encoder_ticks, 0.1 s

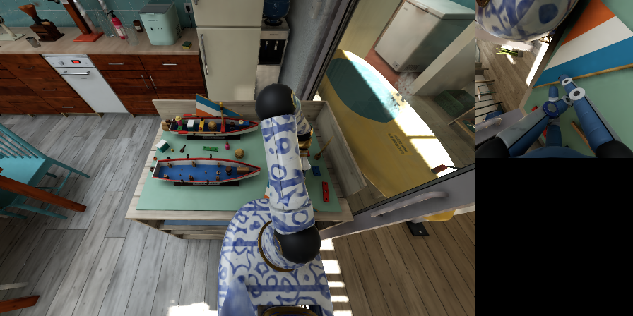R joints -18 49 -43 114 15 71 -35, 286 -115 926, -69 2 -72, 72 -2 -69, 30, tips 0 34 130, 13 12 156, -15 8 155. Torso joints 583. Base. Head 0 57. Camera 11 151 1594, 55 0 -84, 0 -100 0
1848,2606,1559,3350,2222,2851,1645,30,0,34,130,13,12,156,-15,8,155,583,0,0,2048,2046,2695

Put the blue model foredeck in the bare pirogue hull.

1828,2557,1545,3344,2197,2894,1650,30,0,33,130,13,12,155,-16,8,155,583,0,0,2048,2046,2695
